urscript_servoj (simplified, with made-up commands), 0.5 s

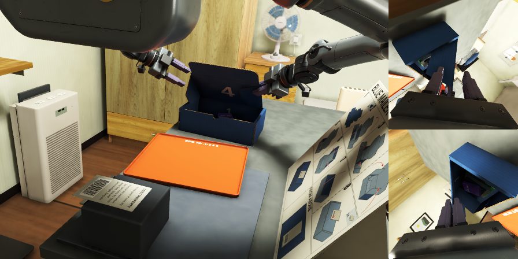R joints 51 62 -75 96 -21 9 -2, 577 -218 1098, 50 67 -54, -66 -11 -75, 7. L joints 72 45 -104 98 -4 -3 16, 577 51 1105, 48 -73 -49, 68 -4 73, 46. Torso joints 617. Base. Camera -555 -349 1403, 88 27 -38, 32 -94 7
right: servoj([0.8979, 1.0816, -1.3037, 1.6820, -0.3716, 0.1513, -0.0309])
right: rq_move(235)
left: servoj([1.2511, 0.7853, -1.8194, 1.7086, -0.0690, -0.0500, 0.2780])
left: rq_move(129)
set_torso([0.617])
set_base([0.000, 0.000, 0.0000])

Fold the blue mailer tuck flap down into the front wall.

right: servoj([0.9028, 1.0773, -1.3070, 1.6757, -0.3810, 0.1520, -0.0365])
right: rq_move(255)
left: servoj([1.4744, 0.7639, -1.7471, 1.8941, -0.4285, -0.3223, 0.5840])
left: rq_move(105)
set_torso([0.618])
